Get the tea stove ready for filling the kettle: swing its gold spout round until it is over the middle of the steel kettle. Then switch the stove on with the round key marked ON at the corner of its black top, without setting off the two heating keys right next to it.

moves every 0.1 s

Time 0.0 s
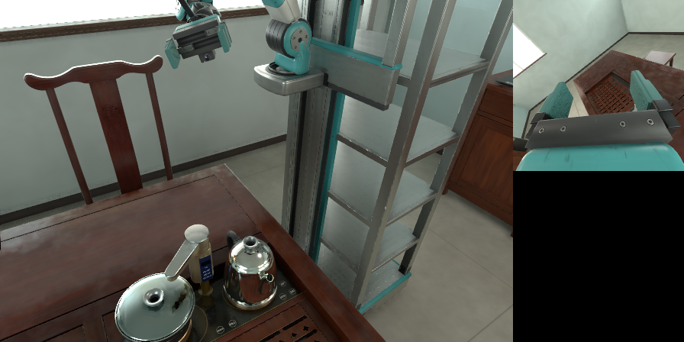C535 R477541407507507401404529495094e490481488

R500500500500500500460
R499503498501500500460
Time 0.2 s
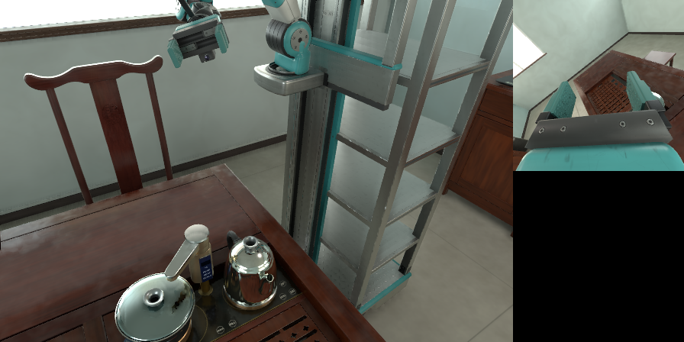C535 R477541407507507401404529495072e490481488

R498507495502500501460
R495516490504501501460
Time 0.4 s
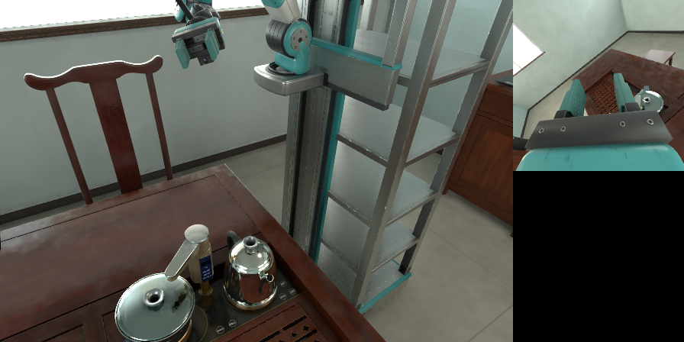C535 R477544406507509401404528496037e489482487

R492525485506501502460
R490534479509501502474
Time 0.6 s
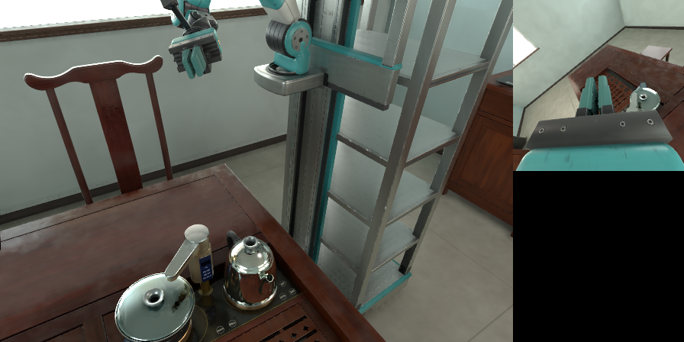C535 R475550402506515401404527498000e487484484

R488540475511502502500
R487544473511502503500
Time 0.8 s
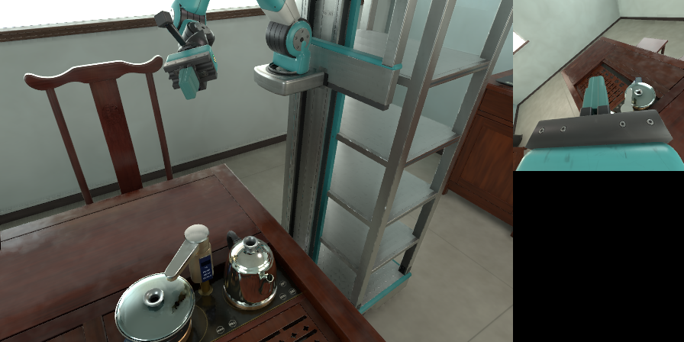C535 R472559396504523403403525502000e486487479

R486545473511502503500
R486545473512502503500
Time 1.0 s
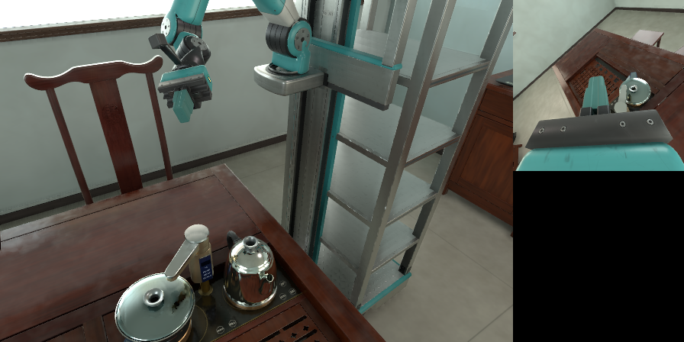C535 R469569390503531405403522505000e483491473

R486546473513502503500
R486545474512502503500
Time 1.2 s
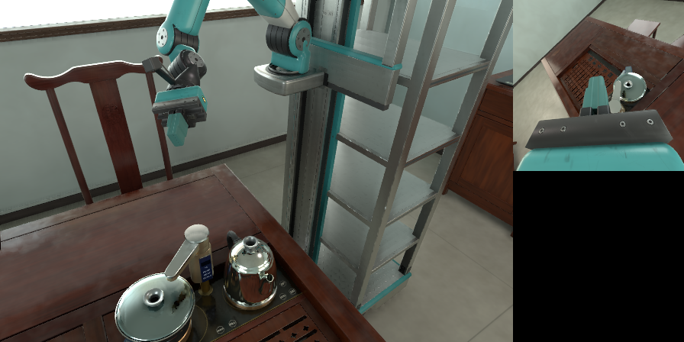C535 R466579384501539408402519508000e483496467

R486546473512502504500
R486546472512502504500
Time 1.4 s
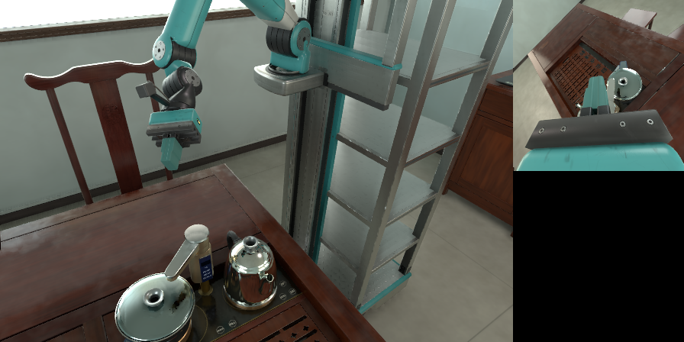C535 R463590377498547412402515510000e482502460

R486544474512502503500
R486545475512503503500
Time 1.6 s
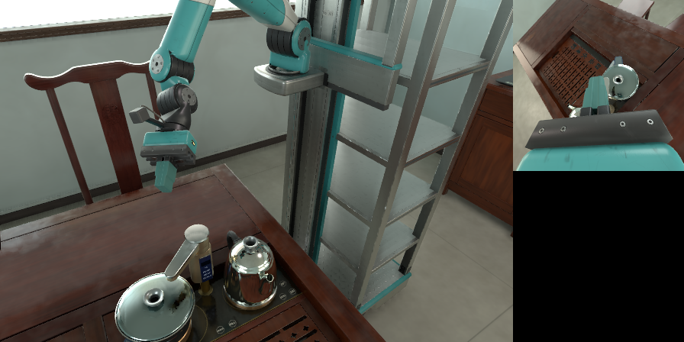C535 R460599371496555417402512513000e482508454

R487546474512503503500
R487545475512502503500
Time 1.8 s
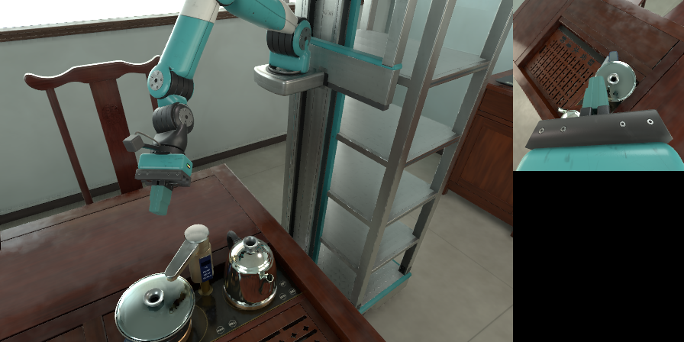C535 R458610366493562422402509515000e482516448

R487545477512502503500
R490542481510502503500
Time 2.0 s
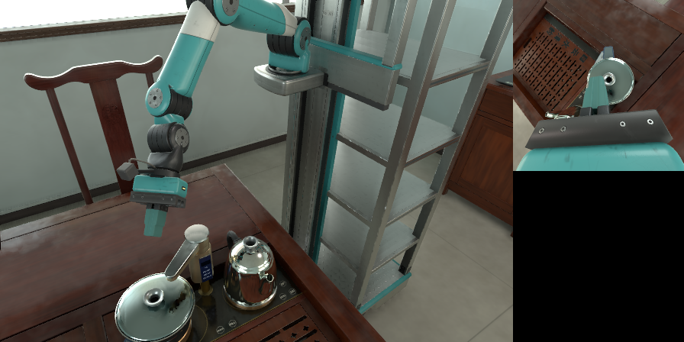C535 R455619361491568428402505517000e482524443

R492538486509502503500
R495528492507501502500
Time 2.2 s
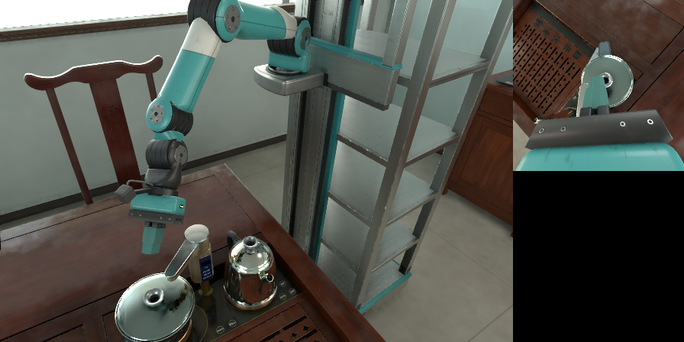C535 R454627358489572432402502518000e483532439

R498520496505501501500
R499510499
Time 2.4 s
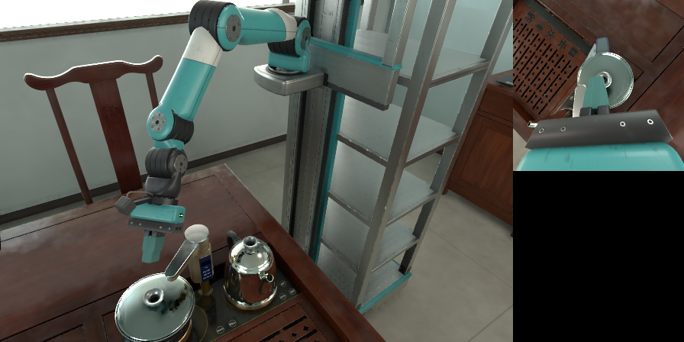C535 R454631357488574434402501519000e483536437

hold
hold
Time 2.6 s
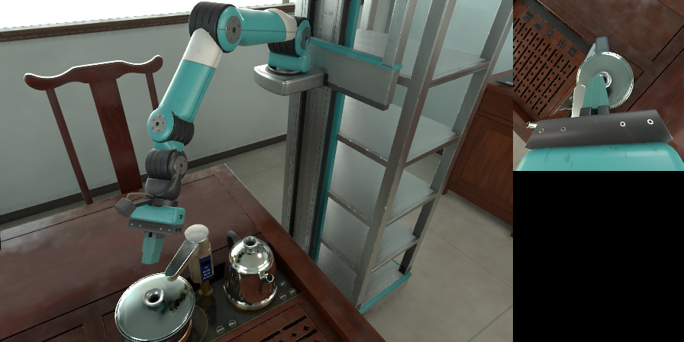C535 R453631357488574434402501519000e483537437

hold
R500506500
R501511500
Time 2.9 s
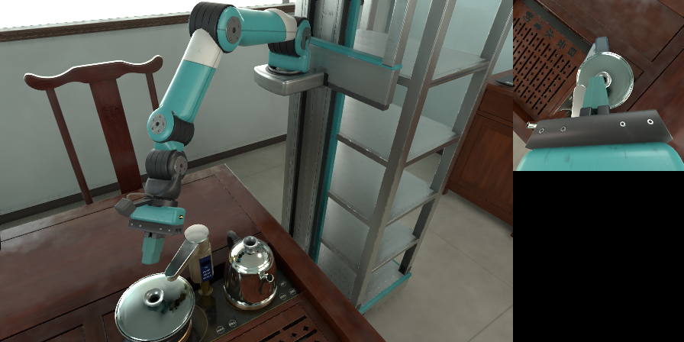C535 R453632357488574434402501519000e483538437

R504515499
R508515497
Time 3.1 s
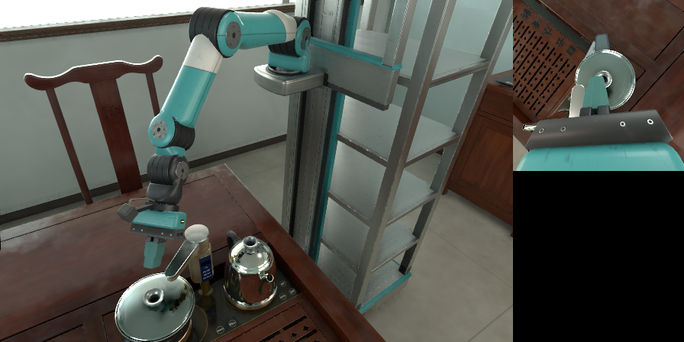C535 R454635357488574434402501519000e483540436

R511511496
R512504494500499501500
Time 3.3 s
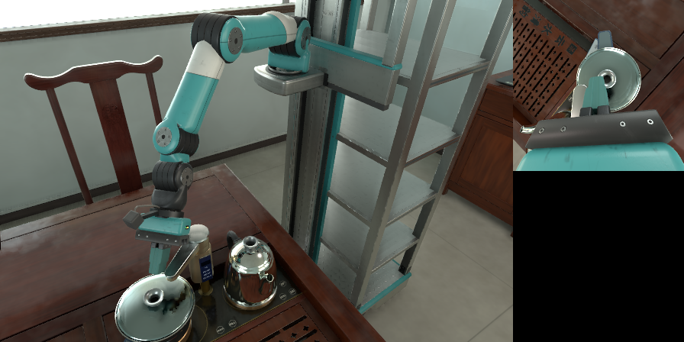C535 R456638356488574434402501519000e485542435

R514500492501498501500
R517500491501497500500
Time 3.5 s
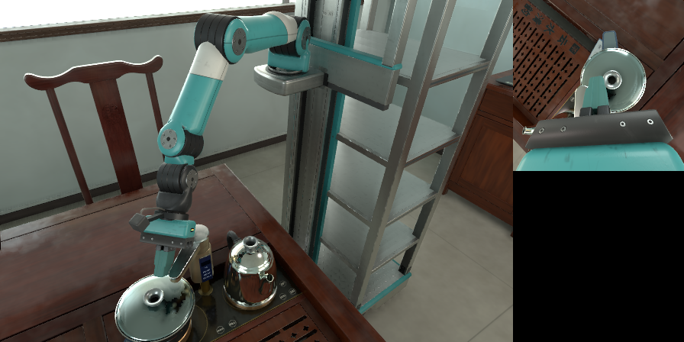C535 R460638355488575434402500518000e487542434

R522500491500496499500
R528500492500495499500
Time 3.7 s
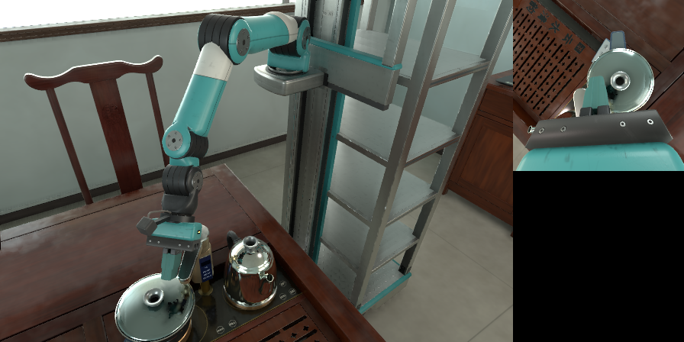C535 R464638353491575434401500515000e489542433

R531500495501495500500
R532500499501495500500
